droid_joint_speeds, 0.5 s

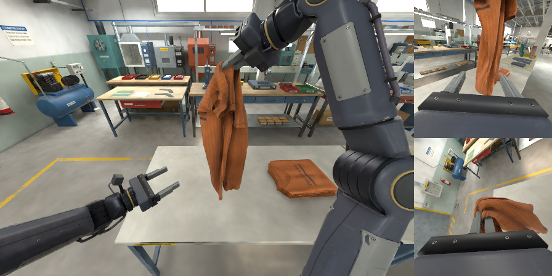R joints -5 27 70 34 -46 88 -141, 505 -60 1544, 59 59 -55, 21 -77 -60, 6. L joints -57 -5 -74 138 92 57 -148, 397 136 1199, 64 -77 -4, -77 -64 1, 80. Torso joints 579. Base. Head 0 35. Camera 60 0 1610, 82 0 -58, 0 -100 0

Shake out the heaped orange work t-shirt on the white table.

[-0.23, 0.04, -0.17, -0.14, -0.08, 0.38, 0.26, 0.94, 0.00, 0.00, 0.00, 0.00, 0.00, 0.00, 0.00, 0.27, 0.000, 0.000, 0.000, 0.000, 0.00, 0.00]
